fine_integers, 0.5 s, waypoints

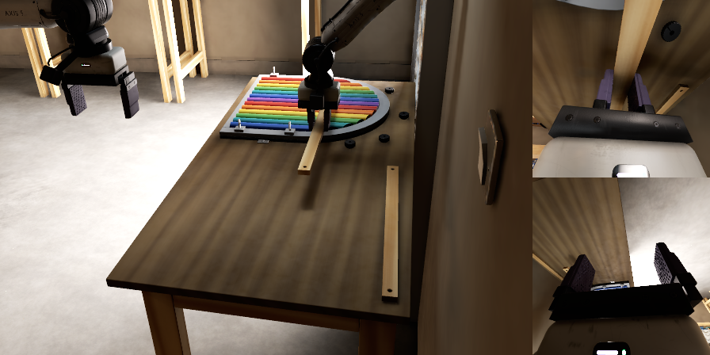R 443 74 298, 0 0 -100, 0 -100 0, 94. L 28 393 90, 0 0 -100, -1 100 0, 25. Base. Camera 1254 589 669, -83 -23 -50, -24 97 -6
44262,7359,29783,-31415,0,10,9400,2839,39265,9040,-165,31375,22,2550,0,0,0

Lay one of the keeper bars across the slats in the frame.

44256,7366,29776,-31416,0,0,9400,-13010,26740,9029,-28,31460,-40,24,14,-1,-1
